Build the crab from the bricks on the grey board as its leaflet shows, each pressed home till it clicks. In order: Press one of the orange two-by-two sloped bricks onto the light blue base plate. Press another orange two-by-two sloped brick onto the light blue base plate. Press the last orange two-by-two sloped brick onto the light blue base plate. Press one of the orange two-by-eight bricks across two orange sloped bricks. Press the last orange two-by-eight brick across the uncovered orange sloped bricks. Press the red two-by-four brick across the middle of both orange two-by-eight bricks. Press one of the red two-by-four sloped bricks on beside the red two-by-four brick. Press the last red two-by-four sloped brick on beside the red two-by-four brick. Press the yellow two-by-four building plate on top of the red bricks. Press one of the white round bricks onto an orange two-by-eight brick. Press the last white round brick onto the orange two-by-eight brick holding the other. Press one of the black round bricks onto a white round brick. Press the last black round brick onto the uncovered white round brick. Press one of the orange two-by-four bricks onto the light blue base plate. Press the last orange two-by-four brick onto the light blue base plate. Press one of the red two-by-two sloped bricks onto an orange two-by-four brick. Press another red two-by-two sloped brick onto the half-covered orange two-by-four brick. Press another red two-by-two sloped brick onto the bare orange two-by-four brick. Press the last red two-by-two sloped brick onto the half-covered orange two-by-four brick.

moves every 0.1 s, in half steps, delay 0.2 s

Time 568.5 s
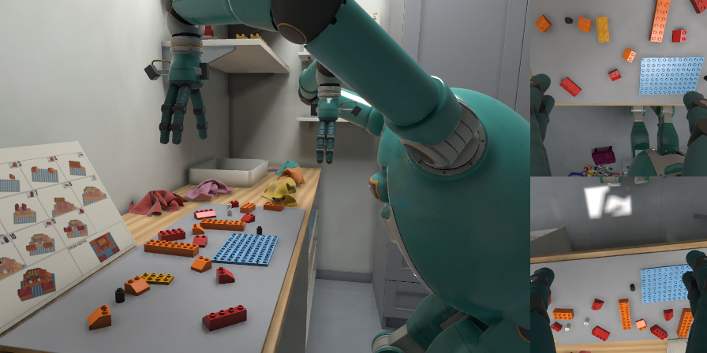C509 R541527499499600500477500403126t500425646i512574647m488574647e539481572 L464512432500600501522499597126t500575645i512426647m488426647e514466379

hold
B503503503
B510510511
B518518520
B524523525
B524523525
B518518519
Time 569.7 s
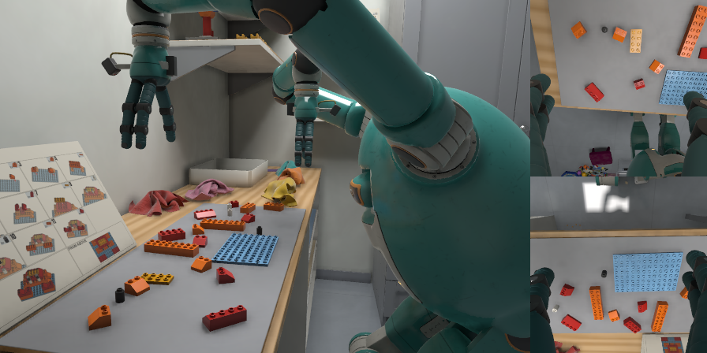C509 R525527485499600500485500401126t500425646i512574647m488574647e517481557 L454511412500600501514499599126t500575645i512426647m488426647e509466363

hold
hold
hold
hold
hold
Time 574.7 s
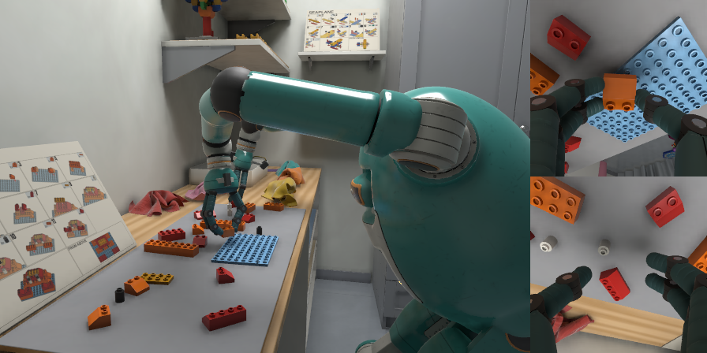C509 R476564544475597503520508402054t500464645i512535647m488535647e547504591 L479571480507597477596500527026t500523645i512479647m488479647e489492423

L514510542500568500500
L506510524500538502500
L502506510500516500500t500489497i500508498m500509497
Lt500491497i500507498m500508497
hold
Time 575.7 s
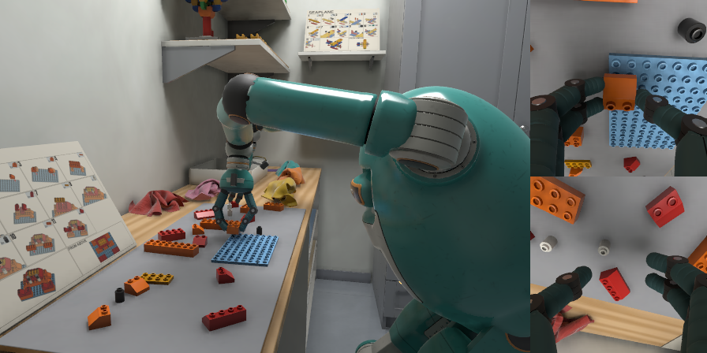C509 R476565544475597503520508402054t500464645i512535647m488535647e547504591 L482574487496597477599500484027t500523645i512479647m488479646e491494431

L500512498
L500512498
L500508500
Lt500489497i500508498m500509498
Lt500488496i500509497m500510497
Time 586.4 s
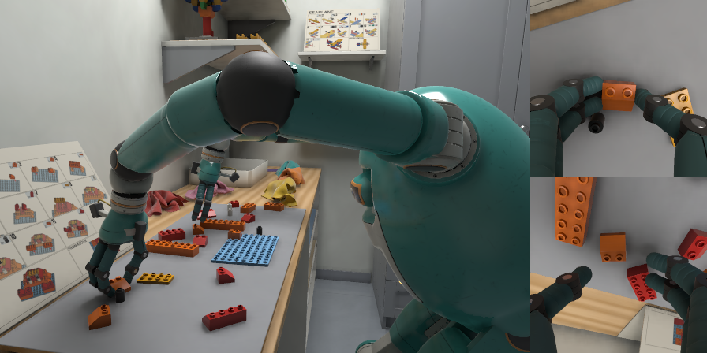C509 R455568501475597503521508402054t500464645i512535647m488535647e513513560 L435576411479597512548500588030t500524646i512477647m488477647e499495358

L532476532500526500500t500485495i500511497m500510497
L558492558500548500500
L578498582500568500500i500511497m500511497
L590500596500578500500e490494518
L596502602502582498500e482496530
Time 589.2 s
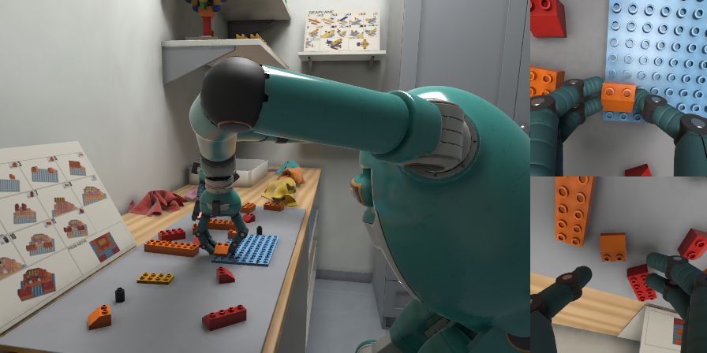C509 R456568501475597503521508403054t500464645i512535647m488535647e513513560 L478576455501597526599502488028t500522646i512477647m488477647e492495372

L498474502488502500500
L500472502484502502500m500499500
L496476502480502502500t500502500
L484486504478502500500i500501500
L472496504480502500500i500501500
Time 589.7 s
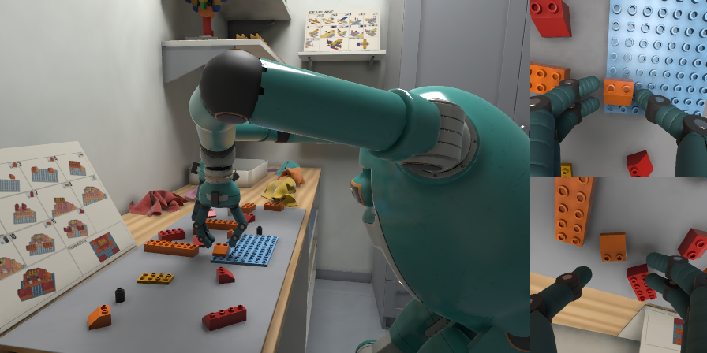C509 R455567501475597503521508403054t500464645i512535647m488535647e513513560 L477571455501599515599501486035t500525646i512473647m488473647e490490378

L472502504486502502500t500501500
L478506502490502502500
L486512500
L496518500498500500500
L500524498
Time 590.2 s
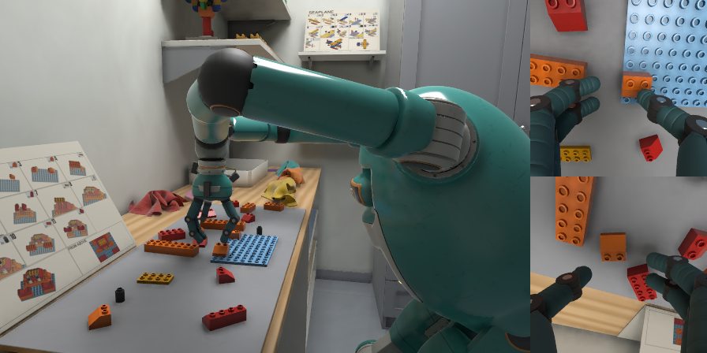C509 R455567501475597503521508403054t500464645i512535647m488535647e513513560 L471571456500600501599500485036t500527646i512474647m488473647e488490387

L498530498e496510506
L498534498e496510506
L498538498e496512506
hold
L498532500t500501503
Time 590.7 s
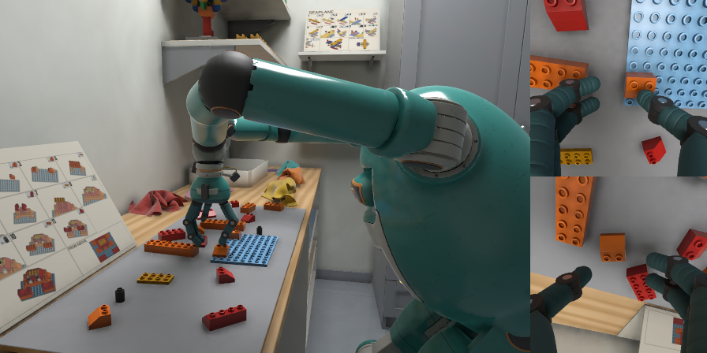C509 R456567501475597503521508403054t500464645i512535647m488535647e513513560 L471572456502600501599498484036t500526644i512474647m488473647e488491388

L498512500t500502503
L498492500
L498490500t500502503
Lt500501501
Lt500499500
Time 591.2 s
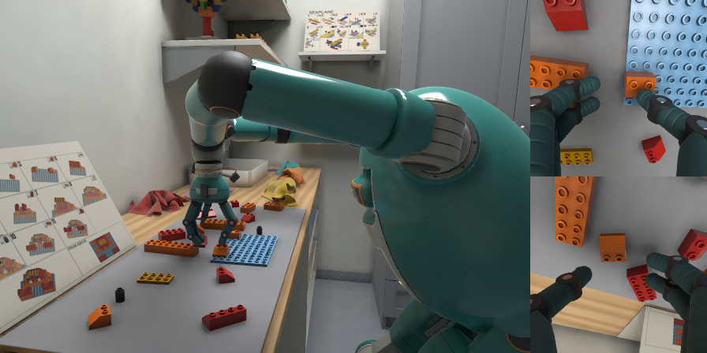C509 R455568501475597502521508402054t500464645i512535647m488535647e513513560 L471571456502600501599498484037t500528646i512474647m488473647e488490387

Lt500499499
R500502502 L498498498500498500500t500502499i500497500m500498500
R498508506 L494490486498486500500t500508499i500491500m500492500
R496514510 L484482468496470500500
R496518512 L468482432494440498500
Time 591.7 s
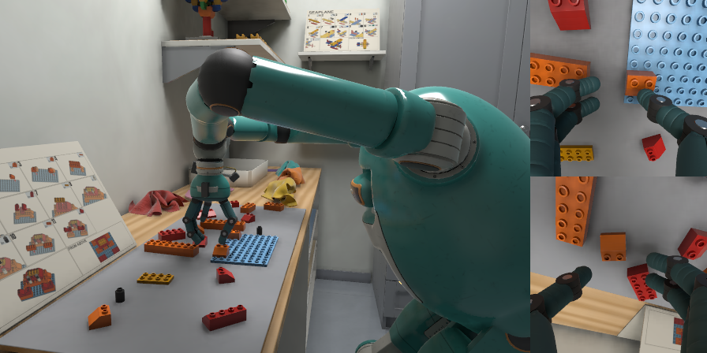C509 R455568501475597502521508403054t500464645i512535647m488535647e513513561 L471571455501600501599499486039t500529646i512473647m488472647e489489386

R496516510 L454484402492412496500e518488446
R496510506 L446490384490396494500t500501500e520488446
R498504502 L444496382492394490500e518498450
L444500382494394488500e518504452
L444504380494392488500
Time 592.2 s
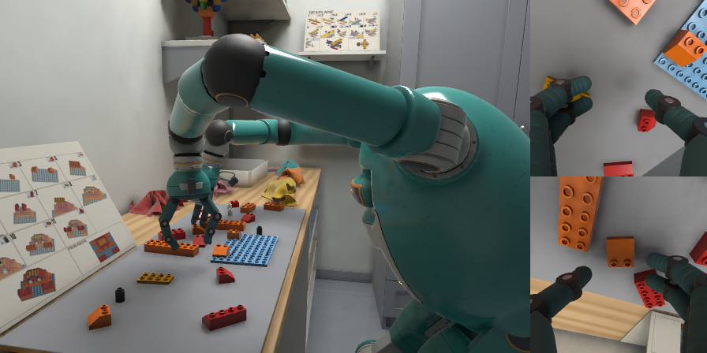C509 R454571504475597502521508403054t500464645i512535647m488535647e514514561 L458567430508600496578496562053t500536646i512465647m488466647e493487373

L442500378496392488500
L444502380500394488500
L446508380502394488500
L450514390504402490500
L462518418504428494500
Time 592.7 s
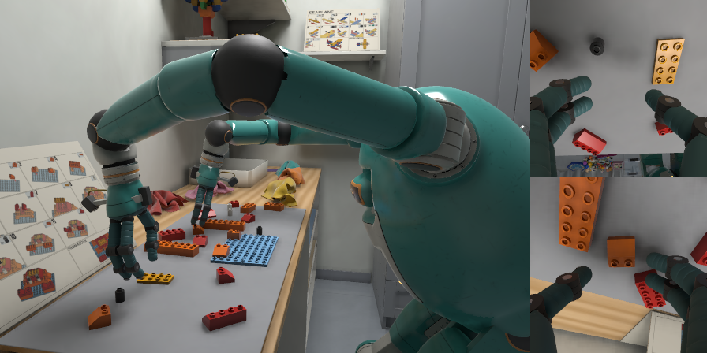C509 R454571503475597502521508403054t500464645i512535647m488535647e514515561 L445567401519598507499493600053t500536646i512465647m488466647e497492362

L476518452502458498500
L490512480500480500500
L496504494
hold
hold
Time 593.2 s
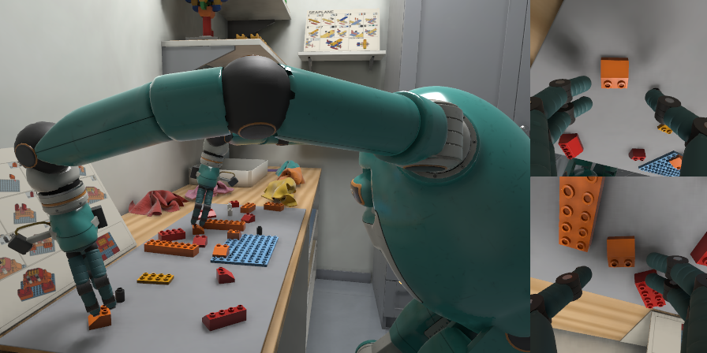C509 R454571504475597503521508403054t500464645i512535647m488535647e514515561 L438571385518597518452492587053t500536646i512465647m488466647e498496360

hold
hold
L502500502
hold
L500500502
hold
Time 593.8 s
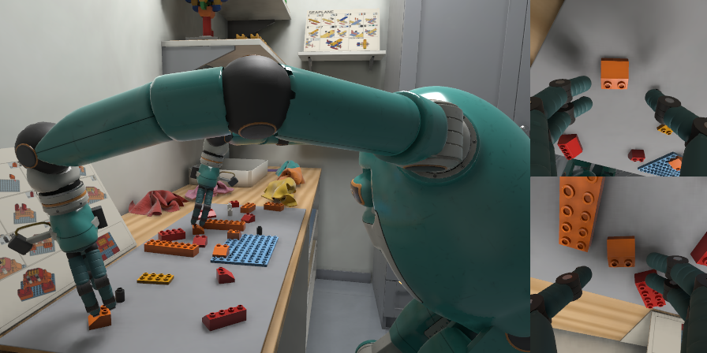C509 R454571503475597503521508403054t500464645i512535647m488535647e514515561 L438571386518597518452493588053t500536646i512465647m488466647e498496359

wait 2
R504500496498490494500
R510500490500474488500
R520502478502448476500
R526502470506430468500
R522504474506440472500
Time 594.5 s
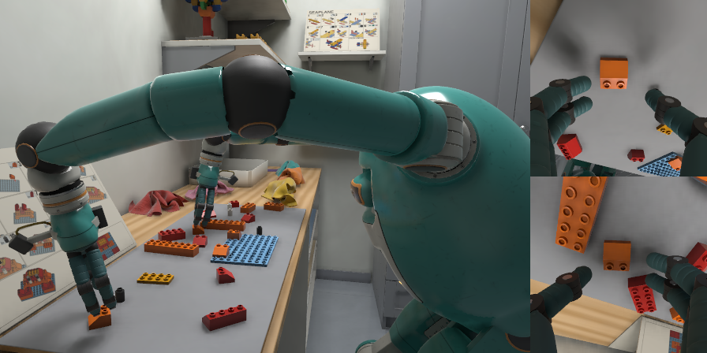C509 R457571501484599499541505409054t500464645i512535647m488535647e513515560 L438571386518597518453493588053t500536646i512465647m488466647e498496360

R514508482504462482500
R508516492502482492500
R502520498502494498500 L500500500
R500516500
R500508500
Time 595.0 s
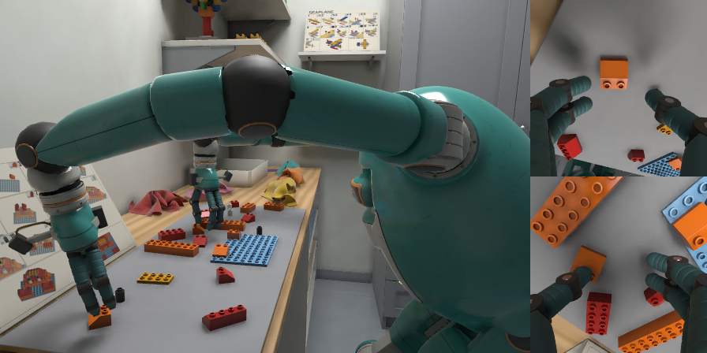C509 R461574497500600500568500426054t500464645i512535647m488535647e510516553 L438571386518597518453493588053t500536646i512465647m488466647e498496360

R498506498
R494506494
R490506490t500499501
R488506488
R490506488
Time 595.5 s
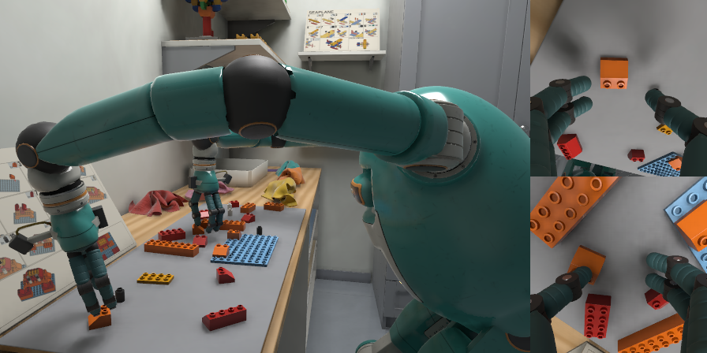C509 R460575496500600500567501426054t500464645i512535647m488535647e509516552 L438571385518597518453492588053t500536646i512465647m488466647e498496360

R492504492
R496498496
R498490498
R500476500
R500468502
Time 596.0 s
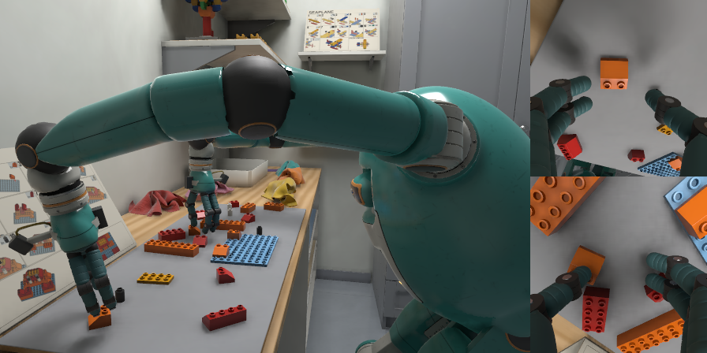C509 R458574494500600500568500426055t500464646i512535647m488535647e508516550 L438571385518597518453493588053t500536646i512465647m488466647e498496360

R500478500t500501500e500482502
Le498496502
hold
R500500500
hold
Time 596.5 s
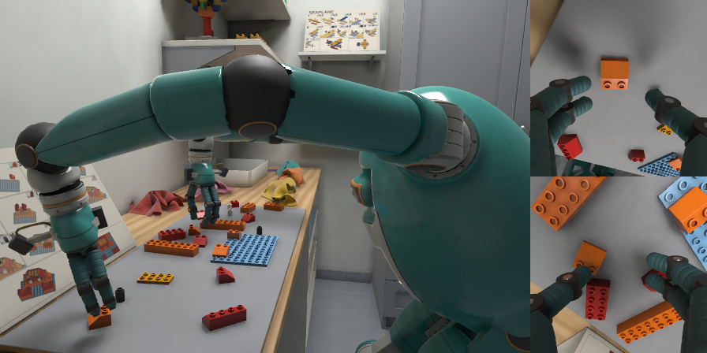C509 R458569494500600500567500426054t500464646i512535647m488535647e508512550 L438571385518597518453492588053t500536646i512465647m488466647e498495360

hold
R496500506498512504500
R490502512496526512500
R480506524494552524500
R474508530492570532500
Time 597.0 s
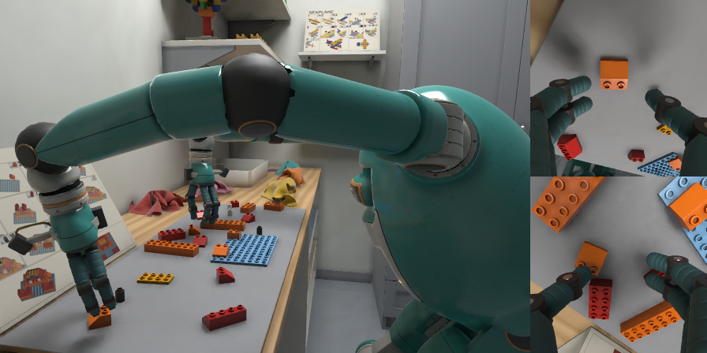C509 R457570496493600499557503418054t500464646i512535647m488535647e509513552 L438571385518597518453492588053t500536646i512465647m488466647e498496360

R478508524494560528500
R486506514498538518500
R494502506500518508500
hold
hold
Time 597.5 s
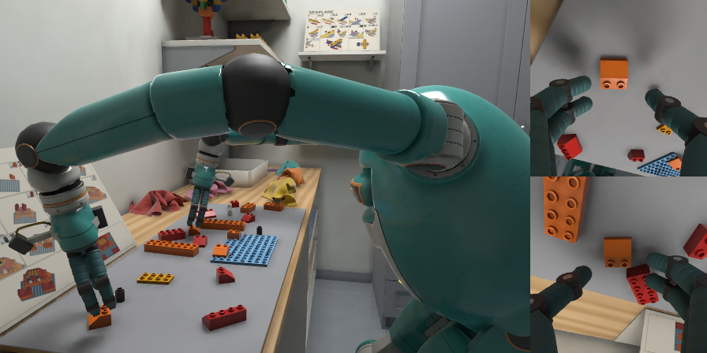C509 R452571501475597502521507402054t500464646i512535647m488535647e512515559 L438571385518597518453492588053t500536646i512465647m488466647e498496360

R500518502502500500500t500505500i500496500m500496500
R500534504i500495500m500495500
R502536504500502500500t500506500i500495500m500495500
R500526502t500506500i500495500m500495500
R500514500t500506500i500495500m500495500
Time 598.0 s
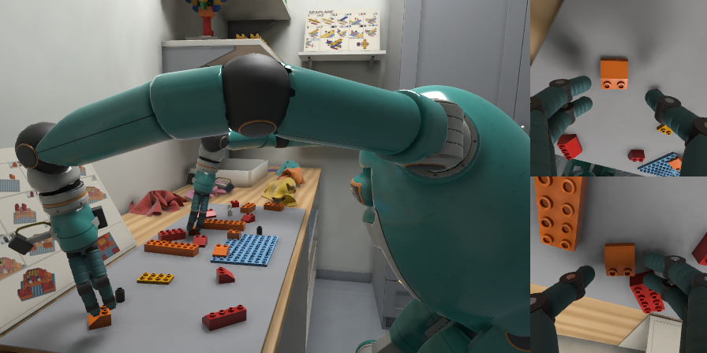C509 R452577502475597502519508402044t500469646i512531647m488531647e513517559 L438571385518597518453493588053t500536646i512465647m488466647e498496360

R500504500t500506500i500495500m500495500
Rt500506500i500495500m500495500
Rt500506500i500495500m500495500
Rt500506500i500495500m500495500
R502500500500498500500t500501500i500495500m500499500
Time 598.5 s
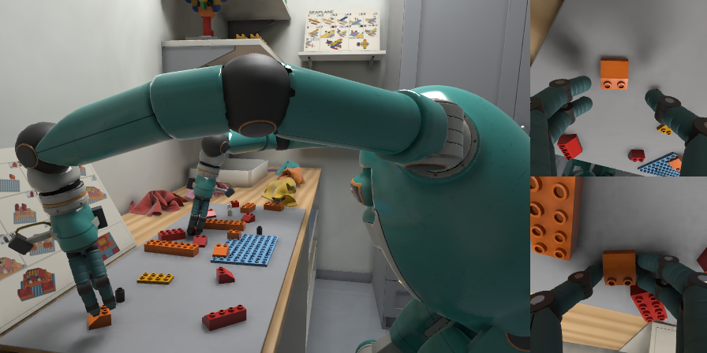C509 R452578501475597502519507402031t500477646i512525647m488525647e513518559 L438571385518597518453492588053t500536646i512465647m488466647e498496360

R516490494500486500500t500503499i500499500m500499500
R536474486502470502500t500508497i500496498m500495498
R574450472502440502500t500513495i500493497m500491497
R608436460502412500500t500515495i500490497m500489497e524460542
R626450456502398500500e526466540
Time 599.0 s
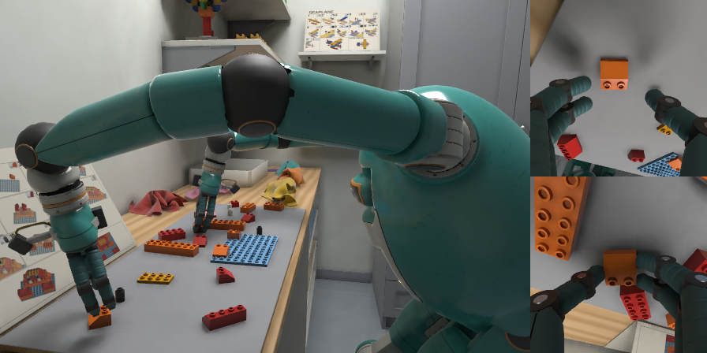C509 R464571497475597495550509414027t500480645i512524646m488524646e515515563 L438571385518597518453492588053t500536646i512465647m488466647e498496360

R630474454502396500500t500513495m500489497e522484530
R616502456500406500500e514502518
R596526462500422500500e506514508
R558532478500452500500
R522526490500480500500
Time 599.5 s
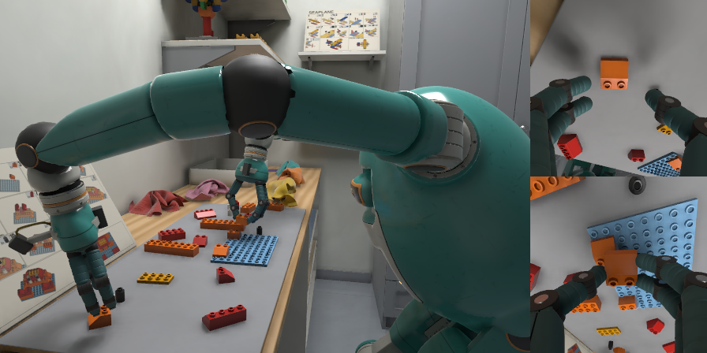C509 R491568486484597480596510473027t500480645i512524646m488524647e520512570 L438571385518597518453493588053t500536646i512465647m488466647e498496360

R504516498
hold
R500500500500500498500
hold
hold
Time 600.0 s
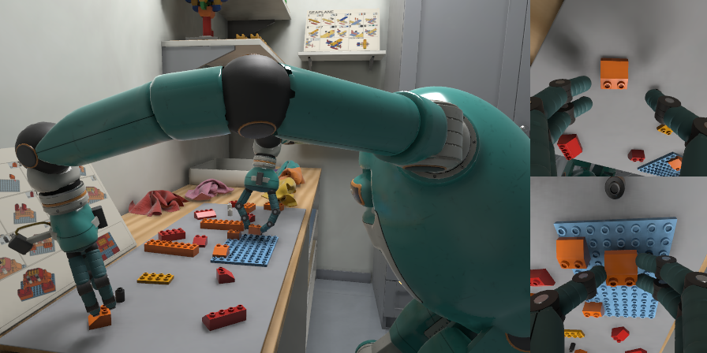C509 R494572485487597479598509482027t500480645i512524646m488524647e520514570 L438571385518597518453492588053t500536646i512465647m488466647e498496360

R496500504498500498500
R490502506498498496500
R490506508498498496500
R492512506498498496500
R494518506498498496500
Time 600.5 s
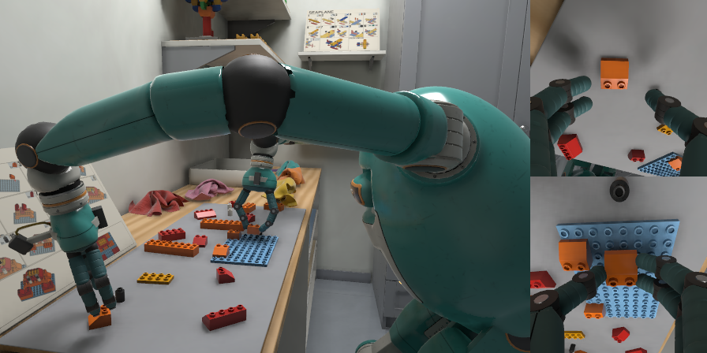C509 R493573486490597477598507483027t500480645i512524646m488524647e521515570 L438571385518597518453492588053t500536646i512465647m488466647e498496360

R496520504
R498516500
R500512498
R500508500
hold
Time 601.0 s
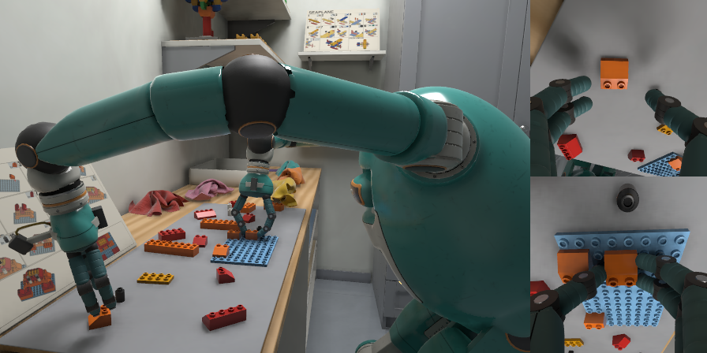C509 R492576486491597476599505484027t500480645i512524646m488524647e521517571 L438571385518597518453492588053t500536646i512465647m488466647e498496360

hold
R500506500t500506498i500495499m500494498 L498508498t500495500i500505500m500505500
R502504500t500501500i500500501m500500501 L498516496
R502500500502500500500t500499500i500502500m500502500 L498528496t500495500i500505500m500505500
R502496500504500500500t500498500i500503500m500503500 L498536498t500495500i500505500m500505500
R502490498508500500500t500497500i500504500m500503500 L500530500t500495500i500505500m500506500
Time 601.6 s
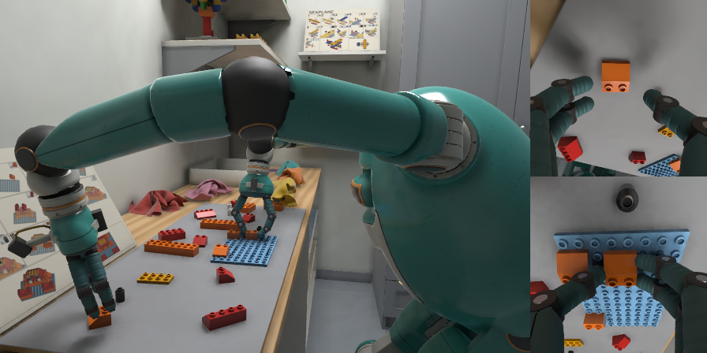C509 R492576486491597477599505484029t500479646i512524646m488525647e521517571 L438574385518597518452493588045t500531646i512469647m488470647e497498360

R502482498512502500500 L500514500t500495500i500506500
R502478498518502500500t500497500i500501500m500501500 L500504500t500495500i500506500m500506500
R504480498520502500500t500496500i500498501m500499500 L500502500t500495500i500506500m500506500
R516490496520502500500t500497500i500498501 Lt500495500i500506500m500506500
R530498496520500500500 L500500500t500499500i500506500m500502500
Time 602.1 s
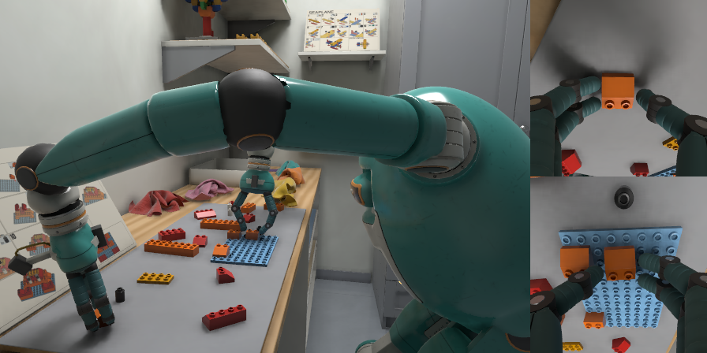C509 R493572486491599489598507484036t500475646i512527646m488527647e516513565 L438578385518597518452493588030t500524646i512476647m488477647e497500360

R530502496516500500500i500499500 L500496500t500497499i500502499m500503499
R522506496512500500500i500501500 L500492500t500491497i500505498m500506498
R514512498i500501500 L500482500t500486495i500508497m500509497
R506518498 L500476500t500485495i500510497m500510497e500482502
R502522500 L500476500m500511497
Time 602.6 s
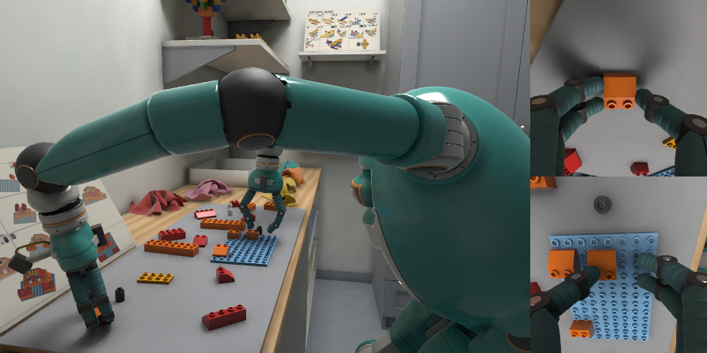C509 R499573485491600502598509484036t500473646i512526647m488526647e512512558 L438576385518597518453493588027t500523645i512478647m488479647e497499360

R502526500 L500478502
R502530498500500498500 L500484500
R502532498 L498488500
R502532498
R504528498t500498503
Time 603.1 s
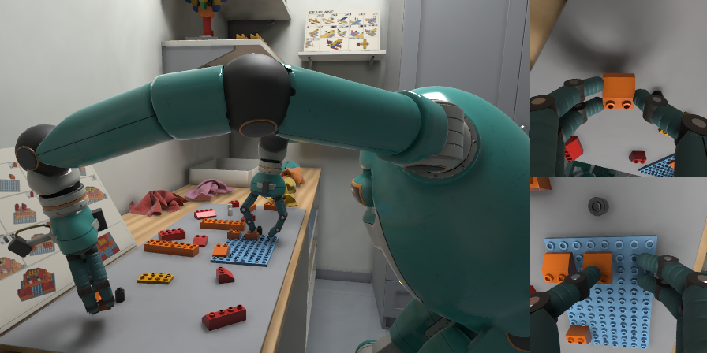C509 R499574486487599502598513483035t500474644i512526647m488526647e512513558 L438571385518597518453492588027t500522645i512478647m488479647e498495360

R504508498t500497503
R504488498
R500486498t500498502
hold
Rt500501500
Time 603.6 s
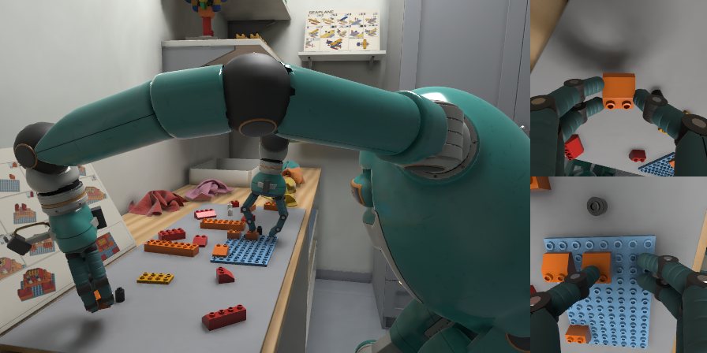C509 R499573485489599502598511484038t500472646i512526647m488526647e512512558 L437571385518597518453493588027t500522645i512478647m488479647e498495360

Rt500501499
R500498500500502498500t500498499i500503500m500503500 L502500502
R494490506500510498500t500494499i500506500m500507500 L510492514500494500500
R484482514500522498500i500506500 L524484532500486500500
R466480530498548498500 L548482564500474500500
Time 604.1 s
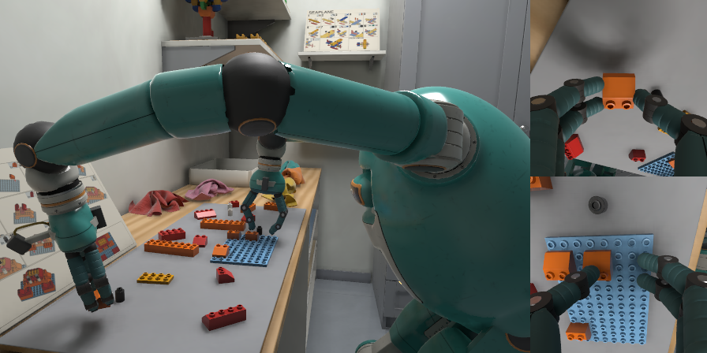C509 R499572485491600502598509483040t500471646i512528647m488527647e512511558 L438571385518597518452493587027t500522645i512478647m488479647e498495359

R452482546498574496500e516484526 L570484594500464500500
R440488556498592494500e518486528 L584490612500458500500
R436494558496598496500 L586498616500456500500
R434500560496598496500 L588502616500454498500
R434504560494596496500 L586502616500454498500e496468522
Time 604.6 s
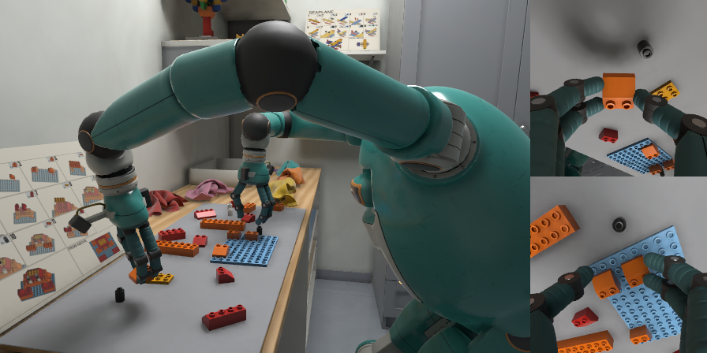C509 R486567498497600504564505423050t500466645i512533647m488533647e516508565 L456567411510597522426492567027t500522645i512478647m488479647e505486354

R438508558494594498500 L586500618500454500500
R444514554496586500500 L588502618500454500500
R460516536498560500500 L586508614502456498500
R476518520498534502500 L578518606502458498500e468468586
R490514508500516502500e502498502 L558522578500468500500
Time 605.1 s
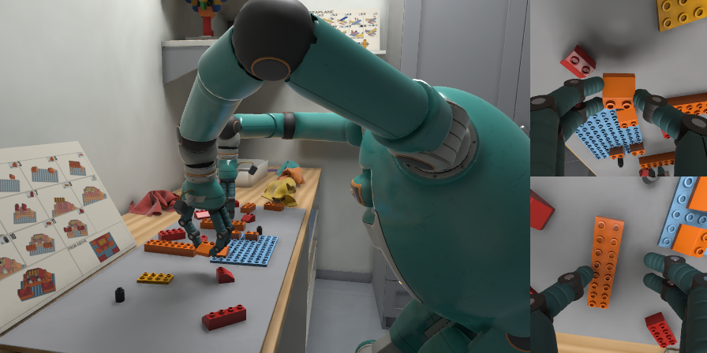C509 R471570512501600500491500400050t500466645i512533647m488533647e519511569 L480567442501597524406493532026t500522645i512478647m488479647e501477365

L536520548500480500500
L516512520502490498500
hold
hold
hold
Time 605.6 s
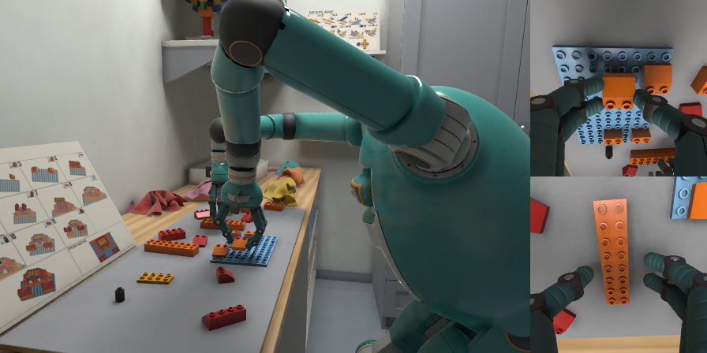C509 R470572513500600500484500401050t500466645i512533647m488533647e519510569 L489571454498597525401494516026t500522645i512478647m488479647e497474378

hold
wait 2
L498500500
hold
Lt500488496i500511497m500512496
hold
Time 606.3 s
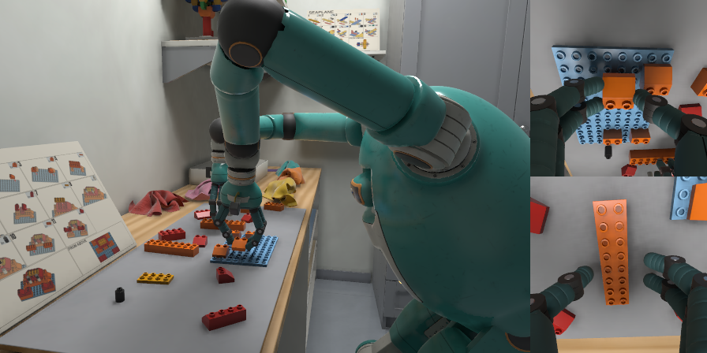C509 R470572513500600500484500401050t500466645i512533647m488533647e519510569 L488571454498597525401494516026t500522645i512478647m488479647e497474378

hold
L502506498
L504512496500502498500
L504518496
L502518498500500498500
L502516500
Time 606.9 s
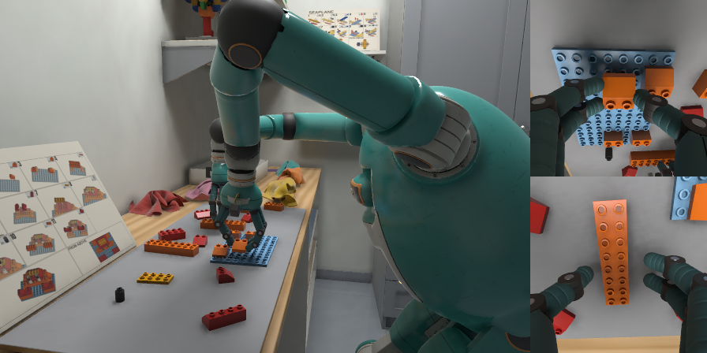C509 R470572513500600500484500401050t500466645i512533647m488533647e519510569 L489574453499597525402495517026t500522645i512478647m488479647e496475377

L500512500
L500508500
R500500500
hold
hold
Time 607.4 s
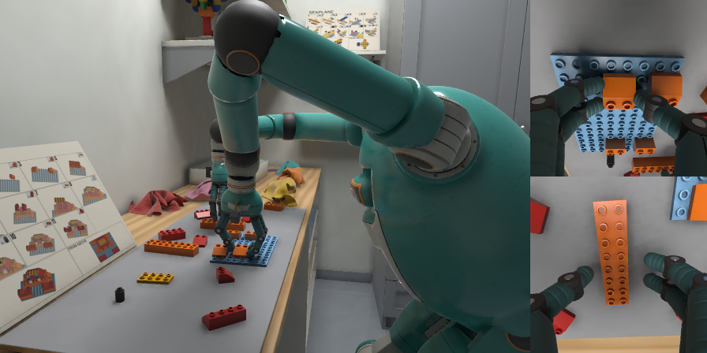C509 R470572513500600500484500401050t500466645i512533647m488533647e520510569 L489575453499597525402495517026t500523645i512479646m488479647e495476378

L500506498500502500500
L500506496
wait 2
L500504498t500493498i500505498m500506498
L502502498t500499500i500501500m500500501
L502498498498500500500t500501500i500498500m500498500
L502494498496500500500t500502500i500497500m500497500
L502486500492500502500t500503500i500496500m500497500
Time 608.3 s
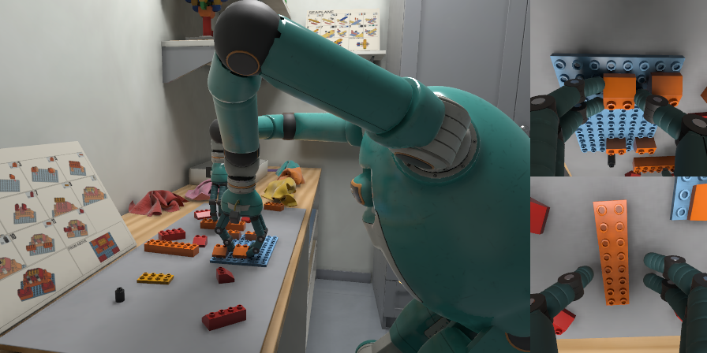C509 R470572513500600500484500401050t500466645i512533647m488533647e519510569 L489575453500597525402495517029t500524646i512478646m488478647e495476378

L502478502490498504500
L502478502486498506500m500497500
L504482502482498506500
L514488500482498506500
L524496496484498504500
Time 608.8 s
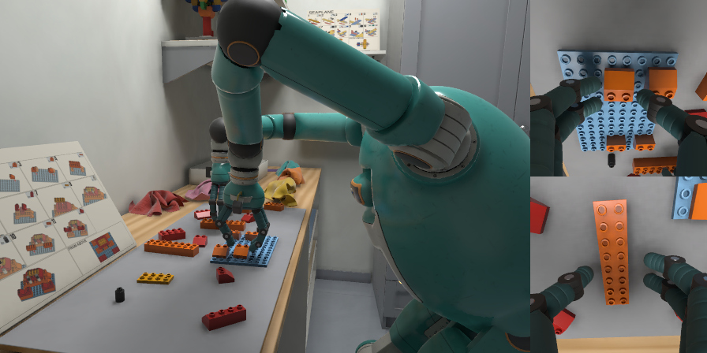C509 R470572513500600500484500401050t500466645i512533647m488533647e520510569 L490571453496599516402494517035t500527646i512474646m488475647e496471383

L526502494486498504500
L520506496490500504500
L512512498e500496520
L504518498498500500500
L500522500
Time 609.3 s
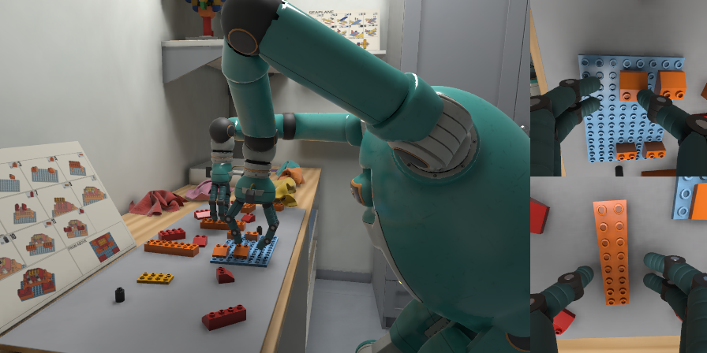C509 R470572513500600500484500401050t500466645i512533647m488533647e519510569 L495571452492600503402492517036t500527646i512474646m488474647e496468391

L502526498
L504532498
L504534498
L504534498
L504528496
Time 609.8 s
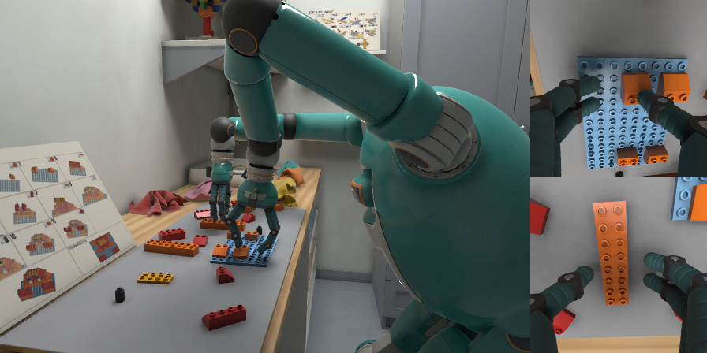C509 R470571513499600500484500401050t500466645i512533647m488533647e519511569 L495573452489599504402489516035t500526644i512474646m488474647e496468392

L504508496t500503503
L504488496t500503504
L500486498498500492500
Lt500500501
Lt500499499
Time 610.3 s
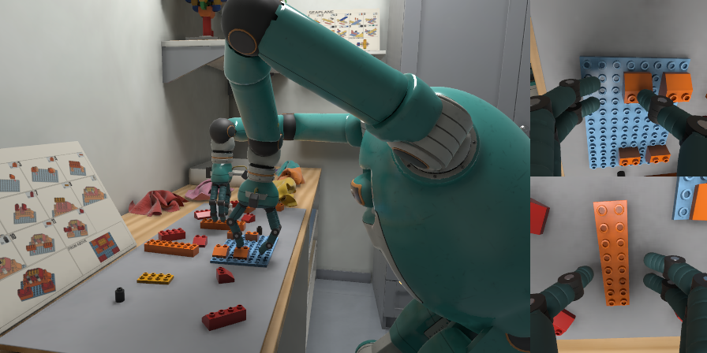C509 R470572513500600500484500401050t500466645i512533647m488533647e519511569 L495571452492600503402491517037t500529647i512474646m488474647e496468391

L500500500
R502500500 L498498500500498500500t500502499i500497500m500498500
R512490502 L490490502500492500500t500506499i500493500m500494500
R528478506 L476484506500480498500e504490504
R558460514 L448482512500452498500
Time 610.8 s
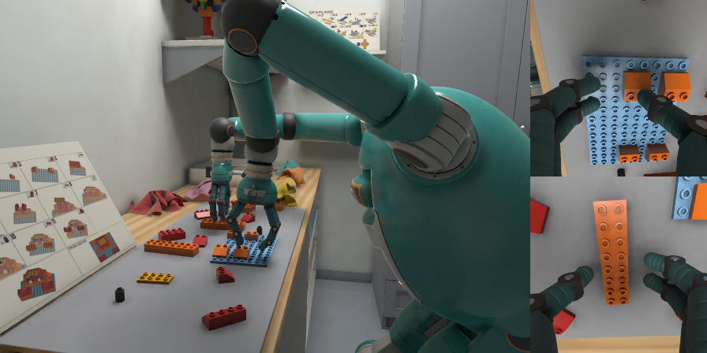C509 R471571513500600500484500401050t500466645i512533647m488533647e520510570 L494570452492600503401492514041t500530646i512472647m488472647e496468391

R588446520 L420482520500428496500t500502500
R604440524 L404490524500414496500
R602442522 L396496524502410496500
R574456516 L394500524502408496500
R542470508 L394500524504408498500e484530548
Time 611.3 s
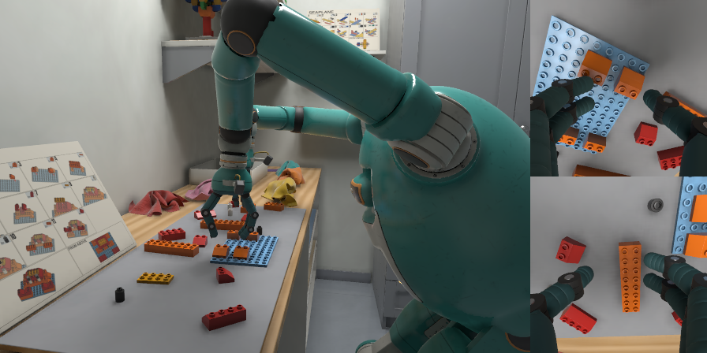C509 R491559518499600500484500401050t500466645i512533647m488533647e533502581 L476567456496600499409495459049t500534645i512467646m488468647e494470397

R516486504 L398506524504412498500e486532554
R504496502 L406514522504418500500e484542552
R500500500 L432518516504442500500e486540538
L462518508502468502500
L484512502500486502500
